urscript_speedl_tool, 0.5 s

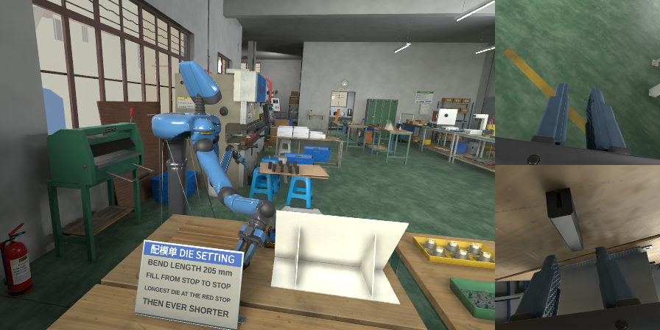R -4 572 937, -43 64 -63, 83 0 -56, 40. L 16 549 2374, 66 68 32, 44 0 -90, 23. Base. Camera 1484, 1 22 97, 100 -4 0

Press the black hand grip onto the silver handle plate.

speedl(in_tool([0.025, -0.001, 0.016, 0.00, 0.00, 0.00]), a=5) # right
rq_move(146) # right
speedl(in_tool([0.000, 0.000, 0.000, 0.00, 0.00, 0.00]), a=5) # left
rq_move(193) # left
set_base([0.000, 0.000, 0.000])
